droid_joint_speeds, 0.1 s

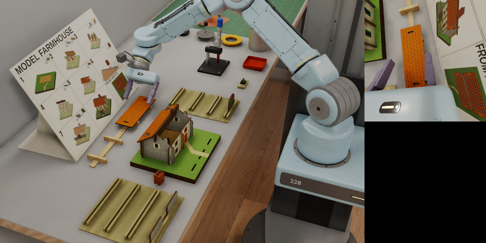R joints 119 56 41 83 -139 -63 -91, 148 -597 56, 79 -1 -61, -1 -100 0, 69. Torso joints 416. Base. Camera 1222 25 838, -75 -31 -58, -38 93 0

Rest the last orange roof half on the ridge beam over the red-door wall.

[-0.05, 0.05, -0.02, 0.02, -0.01, 0.10, -0.07, 0.04, 0.000, 0.000, 0.000, 0.00]
